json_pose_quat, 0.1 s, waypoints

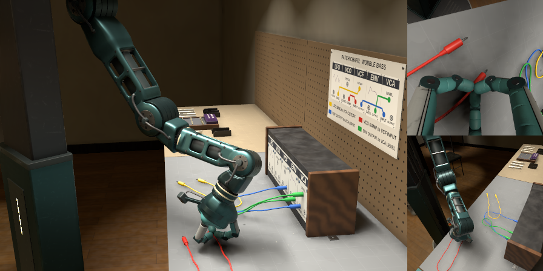R 201 -320 14, 21 43 -88, 97 2 24, 3, tips 0 -11 135, 6 3 132, -10 6 134. Base. Camera -482 -1096 576, 62 73 -27, 76 -65 -2
{"arm": {"position": [0.201, -0.320, 0.014], "rotation": [0.072, -0.659, -0.709, -0.239], "gripper": 0.003, "thumb": [0.000, -0.011, 0.135], "index": [0.006, 0.003, 0.132], "middle": [-0.010, 0.006, 0.134]}, "base": [0.000, 0.000, 0.000]}

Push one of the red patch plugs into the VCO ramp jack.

{"arm": {"position": [0.200, -0.321, 0.034], "rotation": [0.077, -0.657, -0.711, -0.239], "gripper": 0.000, "thumb": [0.000, -0.007, 0.133], "index": [0.004, 0.002, 0.132], "middle": [-0.004, 0.002, 0.132]}}
